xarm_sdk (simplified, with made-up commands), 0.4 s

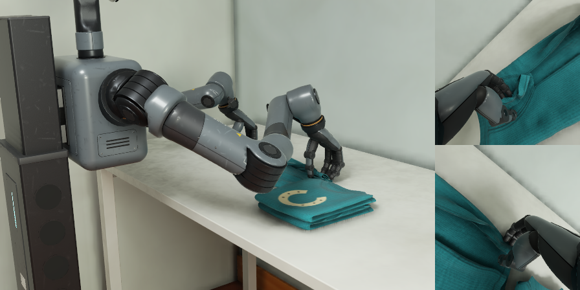R 601 -202 27, -21 1 -98, 97 -7 -21, 31, tips 17 23 124, 26 71 124, 6 71 125, -15 71 121. L 567 123 31, -19 1 -98, -98 7 19, 32, tips 17 -23 124, 26 -71 125, 6 -71 124, -15 -71 121. Base. Camera -431 -1353 507, 51 82 -25, 85 -53 -3
right.set_servo_cartesian([601.1, -202.0, 26.9, -167.8, 0.1, 86.0])
right.set_gripper_position(276)
right.move_thumb(16.8, 22.9, 123.6)
right.move_index(25.7, 70.5, 124.3)
right.move_middle(5.6, 70.8, 124.6)
right.move_ring(-14.7, 70.8, 120.8)
left.set_servo_cartesian([567.0, 122.5, 30.6, 169.0, -0.1, -93.9])
left.set_gripper_position(280)
left.move_thumb(16.7, -22.9, 123.6)
left.move_index(25.7, -71.0, 124.7)
left.move_middle(5.6, -71.1, 124.2)
left.move_ring(-14.7, -71.0, 121.2)
base.move(0.0, 0.0, 0.0)

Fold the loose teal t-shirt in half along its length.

right.set_servo_cartesian([579.3, -200.5, 26.4, -167.7, 0.1, 86.0])
right.set_gripper_position(278)
right.move_thumb(16.9, 22.7, 123.6)
right.move_index(25.9, 69.7, 124.4)
right.move_middle(5.6, 70.0, 124.6)
right.move_ring(-15.2, 70.8, 120.8)
left.set_servo_cartesian([536.8, 126.4, 30.6, 168.8, 0.0, -93.9])
left.set_gripper_position(282)
left.move_thumb(16.8, -22.7, 123.6)
left.move_index(26.0, -71.0, 124.7)
left.move_ring(-15.1, -71.0, 121.2)
